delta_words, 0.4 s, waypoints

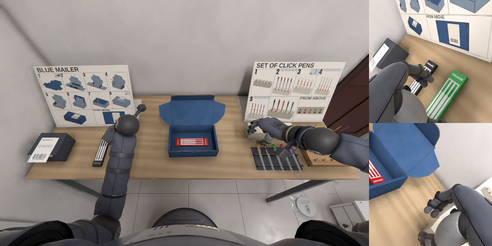R 284 528 312, -8 98 16, -44 -18 88, 32, tips 15 23 125, 23 70 126, 7 70 125, -10 40 66, -21 39 60. L -275 601 335, -1 100 -1, 92 0 -40, 68, tips 15 -5 124, 24 -89 125, 6 -88 125, -10 -41 66, -22 -39 60. Base. Head 0 54. Camera 671, 0 81 58, 100 0 0

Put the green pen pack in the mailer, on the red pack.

R right 0 close 1t500500500i500500500m500500500r500500500l501500500 L left 20 down 7 near 1 ccw 5 close 1t500500500i500499500m500500500r500500500l500500500 B500500500
